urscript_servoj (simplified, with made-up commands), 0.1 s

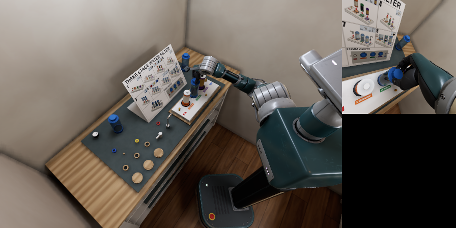R joints -32 39 52 125 20 -103 63, 246 -556 184, 1 0 -100, 10 -100 0, 27, tips 17 27 124, 21 69 126, 4 69 124, -13 64 121, -28 66 109. Torso joints 767. Base. Camera 429 215 954, -2 -57 -82, -100 5 0
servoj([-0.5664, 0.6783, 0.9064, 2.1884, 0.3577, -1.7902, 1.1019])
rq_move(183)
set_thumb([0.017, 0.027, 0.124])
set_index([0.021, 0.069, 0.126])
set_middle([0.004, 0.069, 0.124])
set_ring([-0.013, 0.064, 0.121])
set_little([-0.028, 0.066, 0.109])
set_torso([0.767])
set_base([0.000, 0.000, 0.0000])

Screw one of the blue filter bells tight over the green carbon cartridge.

servoj([-0.4715, 0.7185, 0.8188, 2.1414, 0.2646, -1.9682, 1.2940])
rq_move(222)
set_thumb([0.021, 0.066, 0.107])
set_index([0.020, 0.044, 0.117])
set_middle([0.004, 0.061, 0.122])
set_ring([-0.013, 0.064, 0.122])
